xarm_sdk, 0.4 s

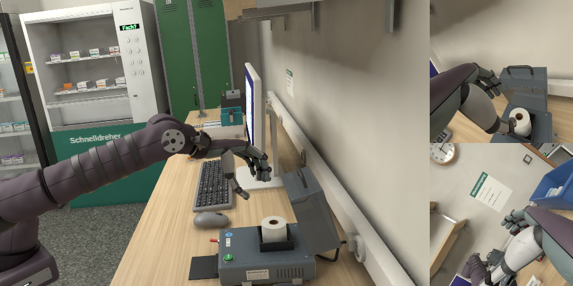R 530 -70 392, -7 99 13, 100 7 -1, 114, tips 15 -24 137, 21 109 141, 4 109 141, -13 110 136, -28 111 118. L 620 584 216, 42 23 -88, -8 -95 -29, 55, tips 15 -7 140, 21 -77 140, 4 -77 140, -12 -77 136, -27 -80 121. Camera 1136 27 569, -72 63 -30, 68 73 -11
right.set_servo_cartesian([529.5, -70.5, 391.8, -4.8, -82.5, -81.2])
right.set_gripper_position(850)
right.move_thumb(15.1, -24.4, 137.4)
right.move_index(21.1, 109.2, 140.6)
right.move_middle(3.9, 109.5, 140.5)
right.move_ring(-12.6, 110.0, 135.9)
right.move_little(-28.1, 111.1, 118.1)
left.set_servo_cartesian([620.5, 584.2, 215.7, -161.9, -22.3, -11.7])
left.set_gripper_position(410)
left.move_thumb(15.2, -6.8, 139.5)
left.move_index(20.9, -76.5, 140.5)
left.move_middle(4.0, -77.4, 140.2)
left.move_ring(-12.2, -77.1, 135.9)
left.move_little(-27.4, -79.6, 120.7)

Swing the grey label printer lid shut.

right.set_servo_cartesian([529.5, -70.4, 391.9, -4.4, -82.5, -81.7])
left.set_servo_cartesian([632.9, 590.3, 265.8, -152.7, -11.5, -30.2])
left.set_gripper_position(340)
left.move_thumb(15.2, -10.2, 139.4)
left.move_index(20.9, -69.2, 140.5)
left.move_middle(4.1, -69.4, 140.2)
left.move_ring(-12.2, -70.0, 136.0)
left.move_little(-27.4, -72.5, 120.8)
